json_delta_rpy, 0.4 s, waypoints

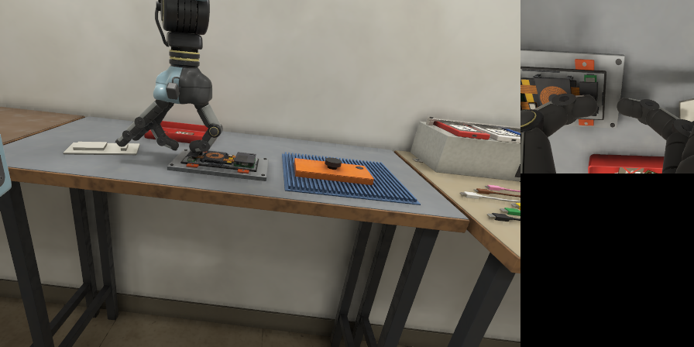R 545 -263 32, -1 0 -100, 24 97 0, 23, tips 0 -25 158, 30 125 157, 0 22 160, -30 122 159. Camera -128 -285 254, 90 -21 -37, -19 -98 10

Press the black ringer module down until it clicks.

{"arm": {"position": {"x": -0.4, "y": 1.5, "z": -19.7}, "rotation": {"roll": 0.1, "pitch": 0.0, "yaw": 0.0}, "grip": 0.16, "thumb": {"thumb_x": 0.0, "thumb_y": -0.3, "thumb_z": 0.1}, "index": {"index_x": 0.0, "index_y": -0.2, "index_z": -0.2}, "middle": {"middle_x": 0.0, "middle_y": 0.5, "middle_z": -0.1}, "ring": {"ring_x": 0.0, "ring_y": 3.6, "ring_z": -3.5}}}
